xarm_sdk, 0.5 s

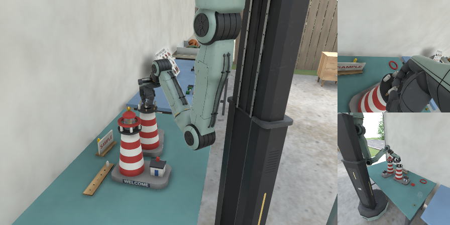R 204 -438 282, 1 -4 -100, 17 -99 4, 1, tips 22 40 128, 25 67 131, 8 53 78, -13 51 69. Base. Camera 475 758 810, -28 -86 -42, -95 30 1
arm.set_servo_cartesian([204.1, -438.3, 281.8, 177.7, -0.2, 9.6])
arm.set_gripper_position(5)
arm.move_thumb(22.0, 40.3, 128.5)
arm.move_index(25.1, 66.7, 130.6)
arm.move_middle(7.9, 53.5, 77.9)
arm.move_ring(-13.2, 50.5, 69.0)
base.move(0.0, 0.0, 0.0)

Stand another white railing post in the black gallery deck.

arm.set_servo_cartesian([204.2, -438.2, 265.9, 178.4, 0.6, 9.6])
arm.set_gripper_position(0)
arm.move_thumb(22.7, 44.0, 126.9)
arm.move_index(25.6, 63.6, 128.8)
arm.move_middle(7.9, 53.0, 78.2)
arm.move_ring(-13.2, 50.1, 69.8)
